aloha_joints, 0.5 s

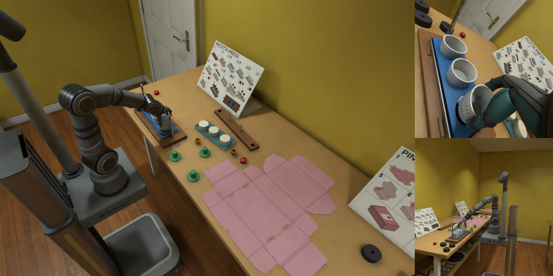R joints -20 -4 -1 133 24 15 -32, 408 156 964, 1 -1 -100, 87 50 0, 60, tips 13 3 105, 20 76 105, 5 76 105. Torso joints 539. Base. Camera 42 -739 1780, 41 58 -71, 82 -58 0
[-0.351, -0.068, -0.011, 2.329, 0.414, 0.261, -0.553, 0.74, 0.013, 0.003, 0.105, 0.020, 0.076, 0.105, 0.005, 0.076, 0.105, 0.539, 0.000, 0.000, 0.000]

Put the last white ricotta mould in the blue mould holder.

[-0.368, -0.039, -0.025, 2.352, 0.493, 0.207, -0.636, 0.56, 0.012, 0.012, 0.105, 0.020, 0.072, 0.106, 0.005, 0.070, 0.105, 0.539, 0.000, 0.000, 0.000]
